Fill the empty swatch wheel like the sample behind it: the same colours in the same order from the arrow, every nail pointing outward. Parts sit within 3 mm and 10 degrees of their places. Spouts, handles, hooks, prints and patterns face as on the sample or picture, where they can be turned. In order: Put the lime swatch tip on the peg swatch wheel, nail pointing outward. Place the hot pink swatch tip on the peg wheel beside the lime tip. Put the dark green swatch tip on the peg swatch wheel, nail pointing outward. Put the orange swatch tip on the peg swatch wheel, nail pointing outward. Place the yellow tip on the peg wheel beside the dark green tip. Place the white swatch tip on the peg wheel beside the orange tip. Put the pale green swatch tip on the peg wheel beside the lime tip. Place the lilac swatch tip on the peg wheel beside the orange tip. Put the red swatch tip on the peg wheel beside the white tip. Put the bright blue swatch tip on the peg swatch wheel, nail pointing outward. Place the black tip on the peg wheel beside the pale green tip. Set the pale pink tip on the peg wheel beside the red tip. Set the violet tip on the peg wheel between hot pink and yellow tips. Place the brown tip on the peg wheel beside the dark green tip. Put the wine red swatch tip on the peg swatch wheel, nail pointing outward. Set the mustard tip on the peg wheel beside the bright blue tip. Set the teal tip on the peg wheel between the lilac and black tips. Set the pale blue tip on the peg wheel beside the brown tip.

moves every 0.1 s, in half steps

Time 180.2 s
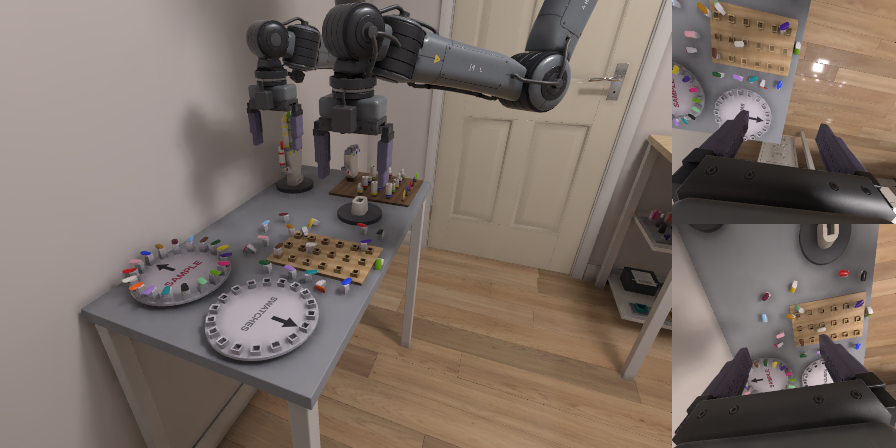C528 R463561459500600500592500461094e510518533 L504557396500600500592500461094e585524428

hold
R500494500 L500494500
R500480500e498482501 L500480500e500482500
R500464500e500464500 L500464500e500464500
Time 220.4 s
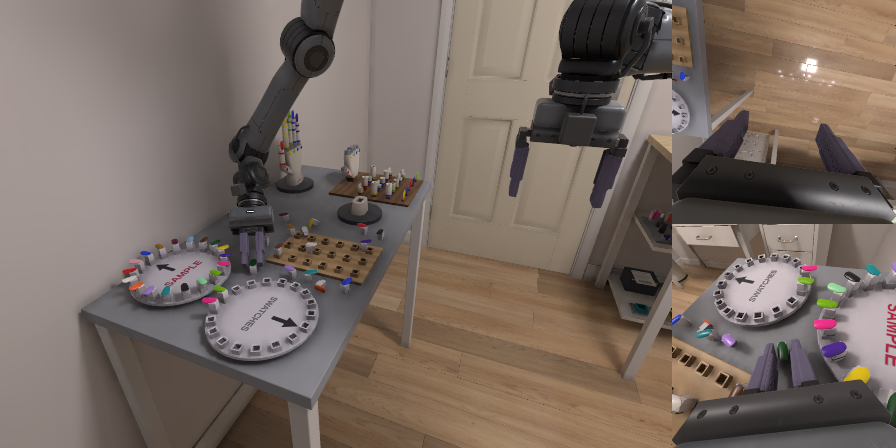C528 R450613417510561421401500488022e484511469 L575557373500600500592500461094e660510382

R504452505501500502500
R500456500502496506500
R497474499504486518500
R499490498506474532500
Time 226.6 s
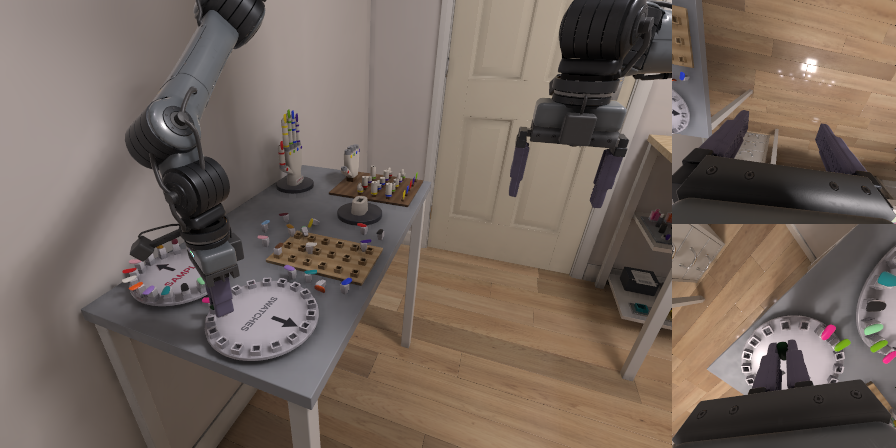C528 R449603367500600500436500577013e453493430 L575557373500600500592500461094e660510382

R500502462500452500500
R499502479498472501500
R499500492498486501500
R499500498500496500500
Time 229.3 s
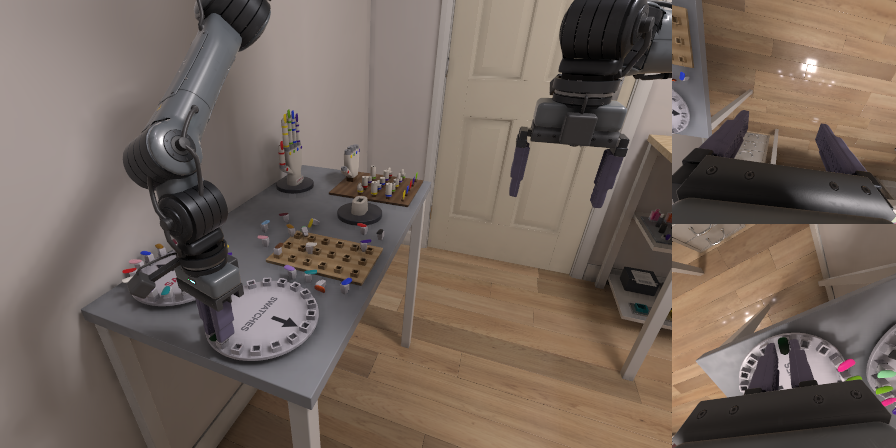C528 R449608362500600500419500558019e456494422 L575557373500600500592500461094e660510382

R516478516
R537490534e489506548
R554498554500498500500e492510564
R568504572
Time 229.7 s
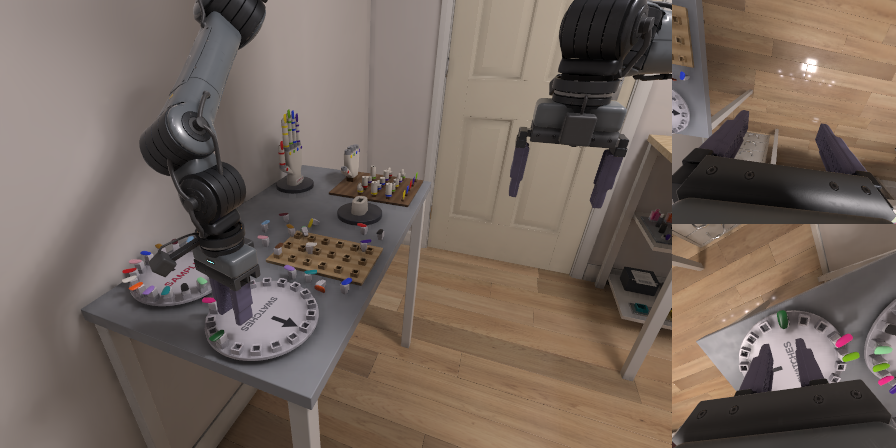C528 R457605369500600500418499558033e453494432 L575557373500600500592500461094e660510382

R577504580499498498500
R581504585
R581506585500498500500
R577506578
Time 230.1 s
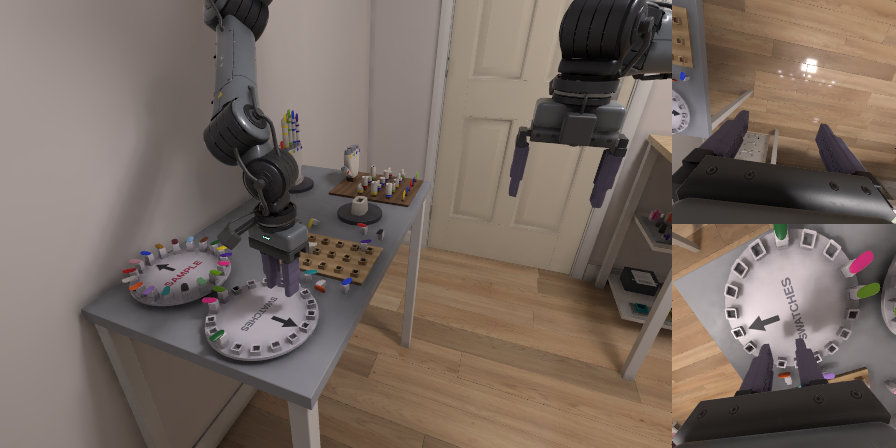C528 R474606388500600500417500556033e452494447 L575557373500600500592500461094e660510382

R568506570500498500500
R549506551
R530504532
R513500513
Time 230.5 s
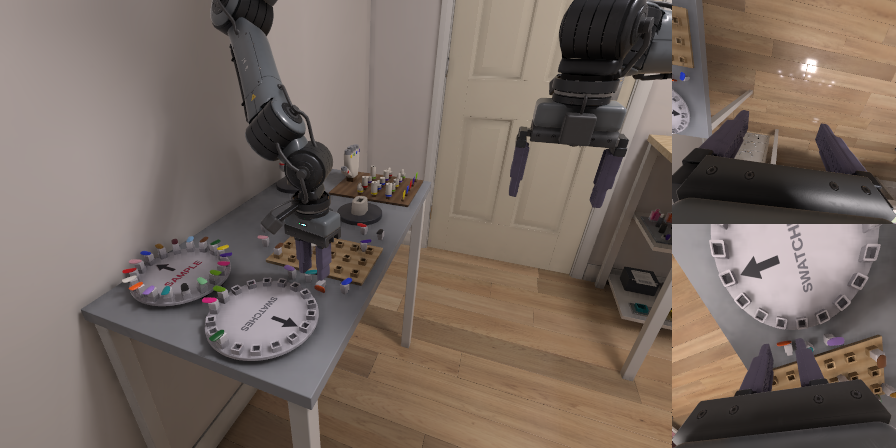C528 R486607399500600500417500556033e452494455 L575557373500600500592500461094e660510382

hold
hold
R502524499
R502548499
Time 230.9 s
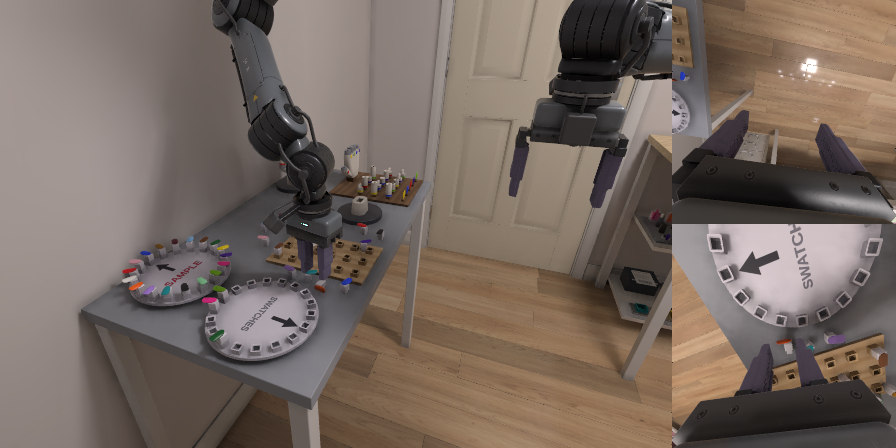C528 R486609400500600500417500556033e453495455 L575557373500600500592500461094e660510382

R503552501
R500542500500502500500
R500528500
R500516500
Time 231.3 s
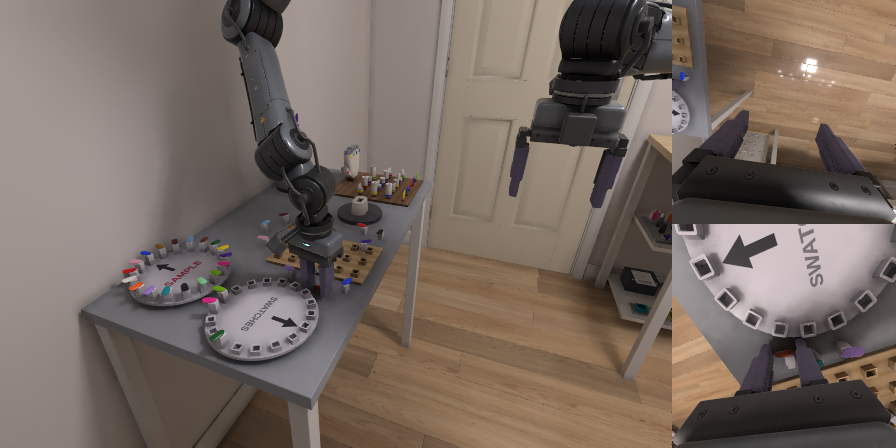C528 R487618400500600500417500556033e457499452 L575557373500600500592500461094e660510382

hold
hold
R500500500500500500467
R500500500
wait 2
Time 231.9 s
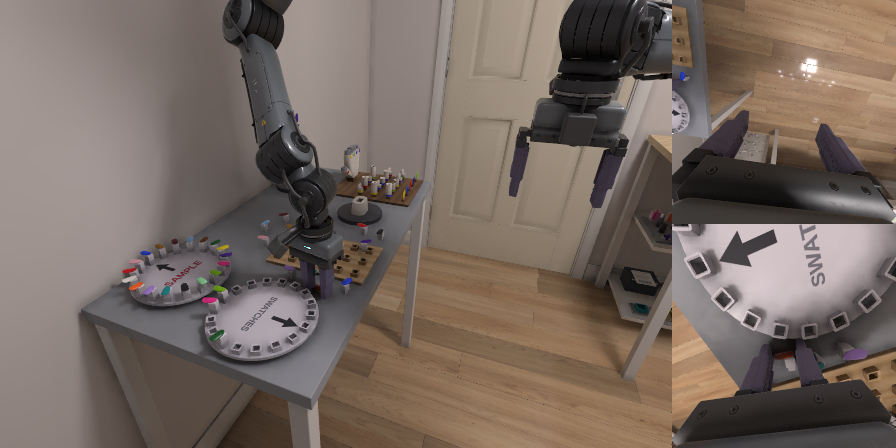C528 R487619400500600500417500556033e457499452 L575557373500600500592500461094e660510382

hold
hold
hold
hold
R500478500
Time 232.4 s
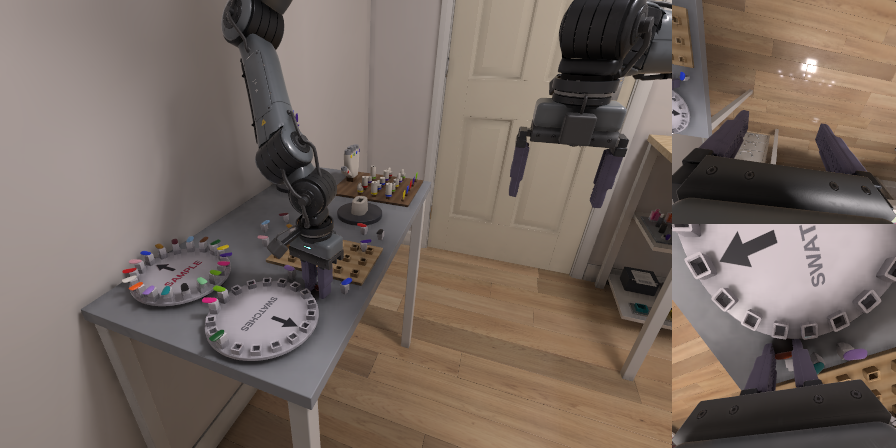C528 R487619400500600500417500556025e457499452 L575557373500600500592500461094e660510382

R498456501
R494446502500506500500
R491444505500514500500
R481456513500532500500
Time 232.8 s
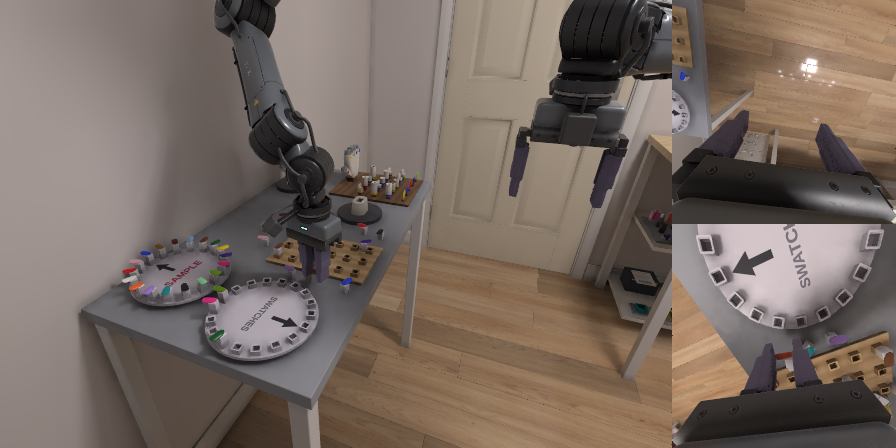C528 R485608400500600500421500561025e453494456 L575557373500600500592500461094e660510382

R470474518500552500500
R461488523500568500500
R456498525500576500500
R452502527500580500500
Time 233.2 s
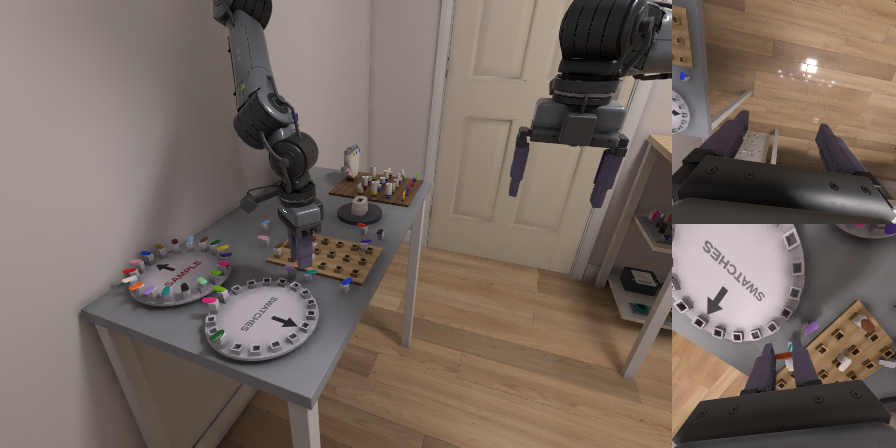C528 R477604405500600500459500591025e451491463 L575557373500600500592500461094e660510382

R452502527500582500500
R453504529500580500500
R453504529500580500500
R452504527500580500500
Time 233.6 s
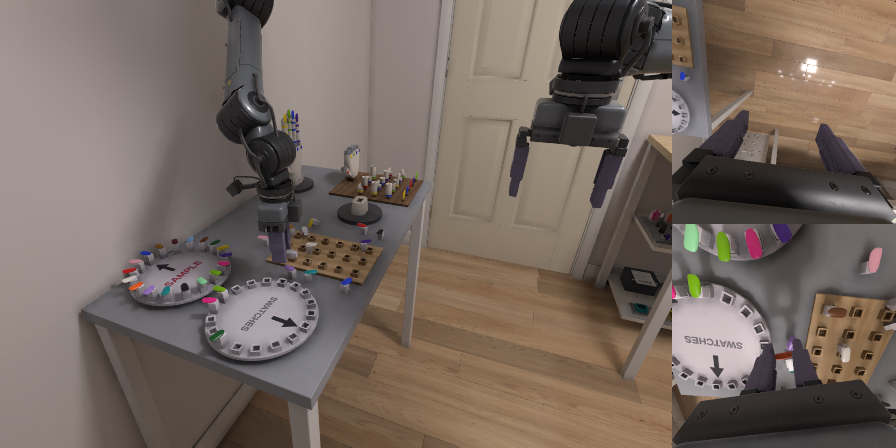C528 R467605411500600500520500598025e451488470 L575557373500600500592500461094e660510382

R454504526500580500500
R456504525500576500500
R461504523500568500500
R472504518500550500500
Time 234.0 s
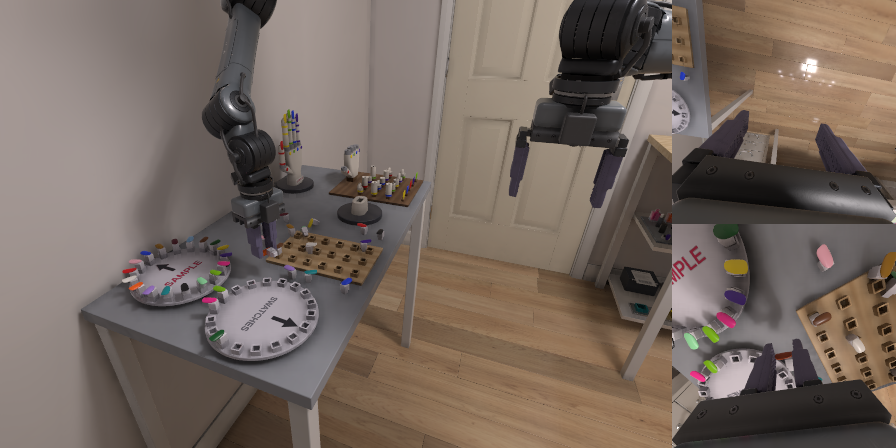C528 R457606417500600500571500571025e452487475 L575557373500600500592500461094e660510382

R484508510500530500500
R492528503500514500500
R498550501
R500554500
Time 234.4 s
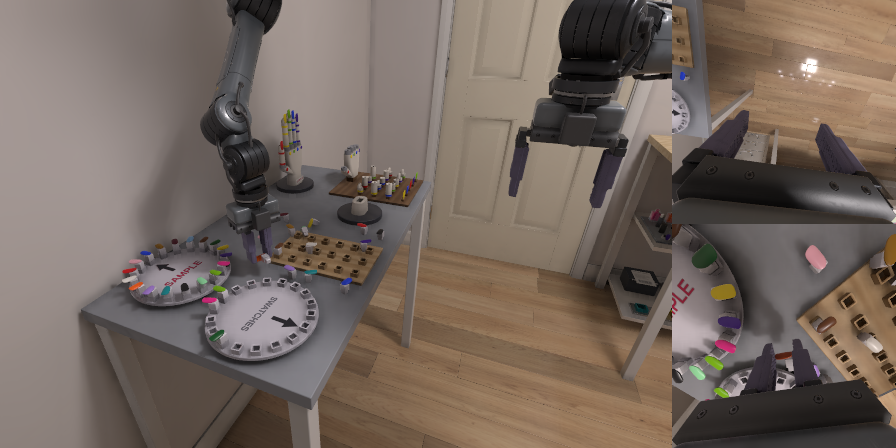C528 R454612418501600500580499560025e455490474 L575557373500600500592500461094e660510382

R500542500
R500528500
R500516500
R500506500
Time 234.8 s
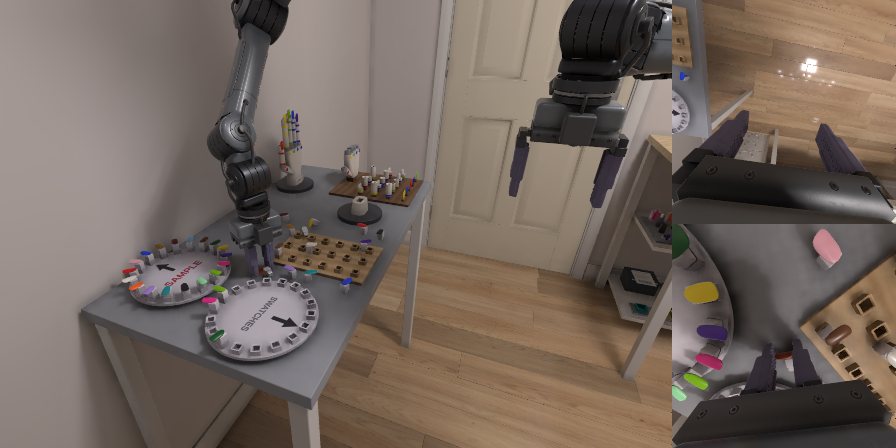C528 R455619418500600500580500560025e458494472 L575557373500600500592500461094e660510382

hold
hold
R500502500500500500510
R500500500500500500509
hold
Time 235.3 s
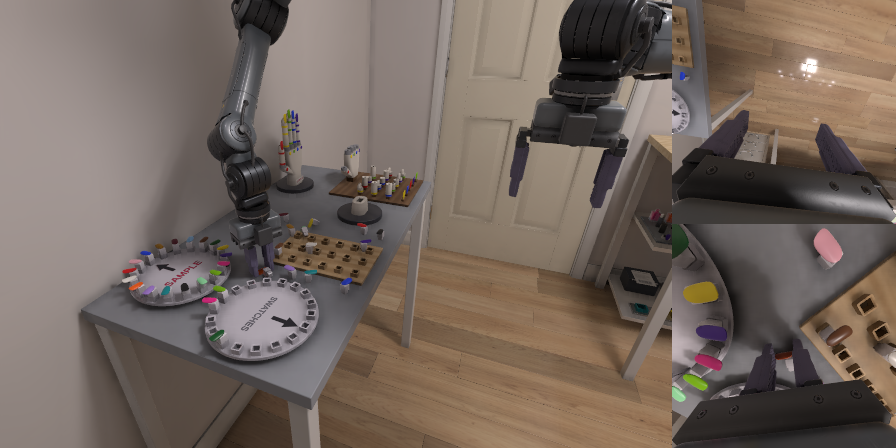C528 R454619418500600500580500560033e458494472 L575557373500600500592500461094e660510382

hold
hold
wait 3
R500478500
R500456500
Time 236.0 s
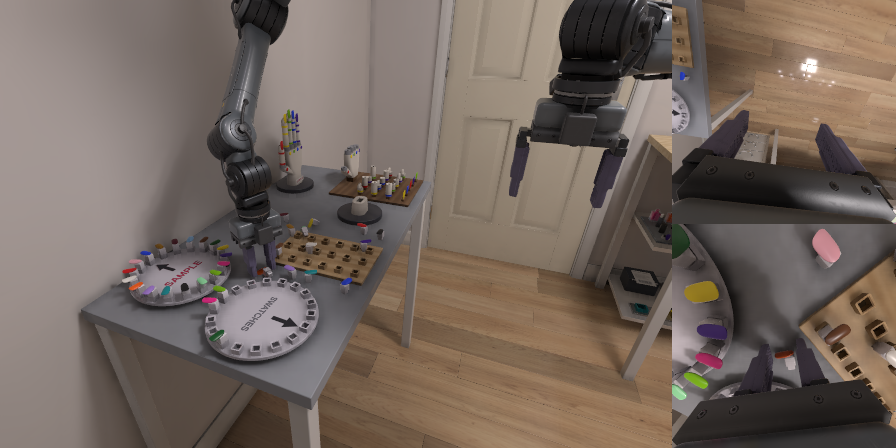C528 R455617418500600500580500560034e457493472 L575557373500600500592500461094e660510382

R498444501497500499500
R501444497491500492500
R503452497477500482500e482454540
R505464496466500473500
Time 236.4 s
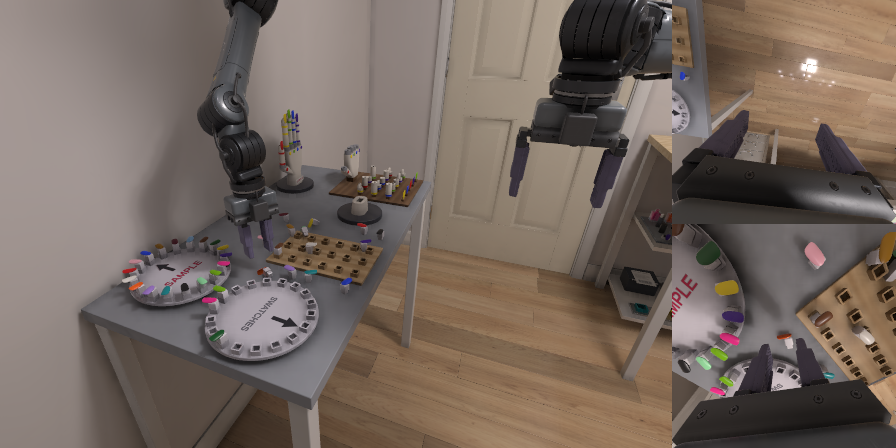C528 R455605418507599491580500560034e453484479 L575557373500600500592500461094e660510382

R507482496457500466500
R505498490449500462500
R506504492447500463500
R506506494453500465500
